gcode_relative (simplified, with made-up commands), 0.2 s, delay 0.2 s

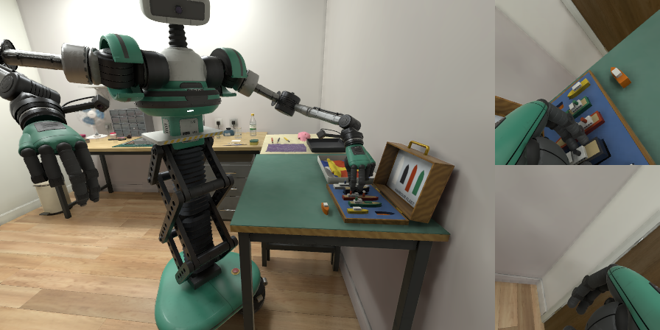R 414 -396 200, 25 2 -97, 96 9 25, 21, tips 14 29 124, 24 65 125, 7 65 126, -10 40 66, -21 39 60. L 569 290 41, 6 1 -100, -67 74 -3, 18, tips 15 -28 124, 24 -60 126, 6 -61 125, -10 -43 56, -22 -41 51. Base. Camera 845 -413 347, -72 63 -30, 67 74 -4

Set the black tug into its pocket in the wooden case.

T1 G91 G1 X0.0 Y0.0 Z0.0 A0.0 B0.0 C0.0 S20.9
T2 G91 G1 X-0.5 Y-0.5 Z-1.2 A-0.5 B0.2 C0.0 S3.3
